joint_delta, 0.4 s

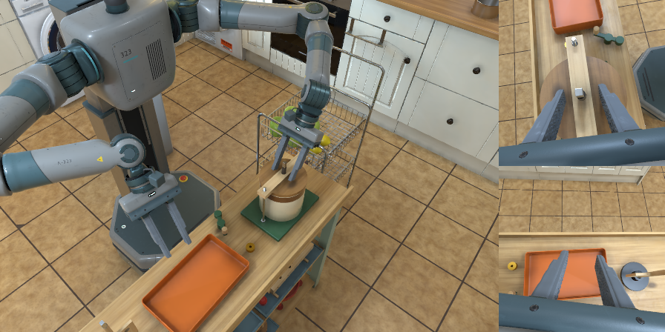R joints 109 61 -110 127 62 -75 -99, 613 -339 282, 54 -10 -84, -18 -98 0, 46. L joints 90 38 -98 97 -74 58 -38, 629 83 193, -1 -48 -88, -100 2 0, 56. Torso joints 722. Base. Camera 1048 -582 1090, -43 51 -75, 77 64 0

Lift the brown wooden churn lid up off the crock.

L498501500500498497502461 B500500500
